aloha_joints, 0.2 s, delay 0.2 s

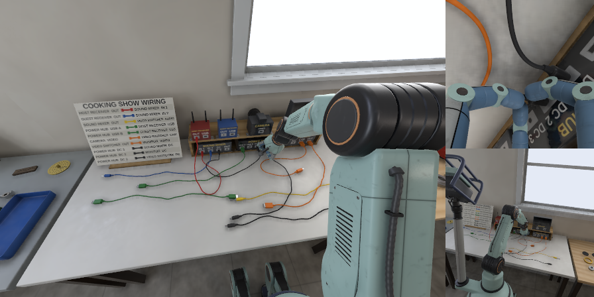R joints 13 24 100 19 23 -28, 568 -108 26, 40 0 -92, 92 -1 40, 6, tips 0 -3 127, 13 8 133, -13 8 133. Torso joints 164. Base. Head -8 45. Camera 61 199 596, 70 -10 -71, -14 -99 0
[0.221, 0.422, 1.745, 0.335, 0.400, -0.486, 0.04, 0.000, -0.003, 0.127, 0.013, 0.008, 0.133, -0.013, 0.008, 0.133, 0.164, 0.000, 0.000, 0.000, -0.139, 0.786]

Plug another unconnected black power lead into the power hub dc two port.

[0.214, 0.351, 1.782, 0.226, 0.443, -0.288, 0.12, 0.000, -0.019, 0.134, 0.013, 0.008, 0.132, -0.013, 0.008, 0.133, 0.164, 0.000, 0.000, 0.000, -0.139, 0.788]
